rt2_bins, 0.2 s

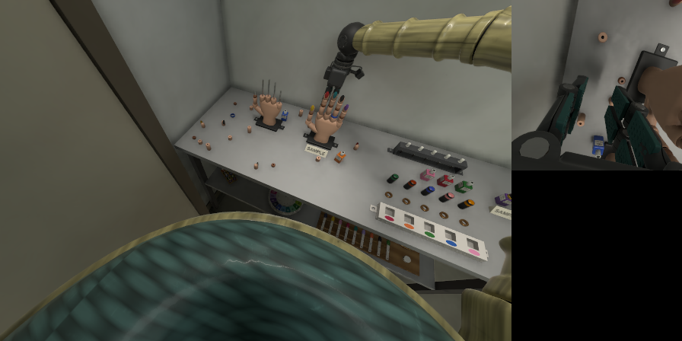R 867 24 881, 0 0 -100, -100 5 0, 36. Camera 115 29 1367, 51 23 -83, 41 -91 0

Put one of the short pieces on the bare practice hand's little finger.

0 133 100 107 128 128 128 173
